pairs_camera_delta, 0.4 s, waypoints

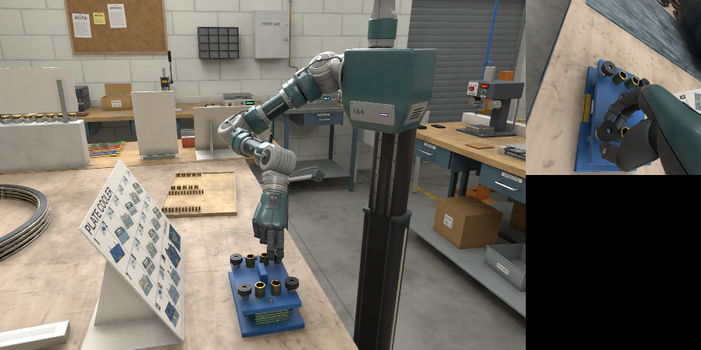R 32 183 894, -2 95 31, -16 31 -94, 26, tips 15 28 124, 25 69 125, 6 67 125, -10 42 56, -22 41 51. Base. Camera 545, 0 -95 -32

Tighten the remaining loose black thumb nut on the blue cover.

position x=-1 y=+1 z=-2 rotation rx=+0.6 ry=-38.3 rz=-12.9 grip=+5 thumb thumb_x=+0 thumb_y=-3 thumb_z=+0 index index_x=+0 index_y=+1 index_z=+0 middle middle_x=+0 middle_y=+2 middle_z=+0 ring ring_x=+0 ring_y=-1 ring_z=+1 little little_x=+1 little_y=-1 little_z=+1 | base forward=+0 left=+0 turn_left=+0.0
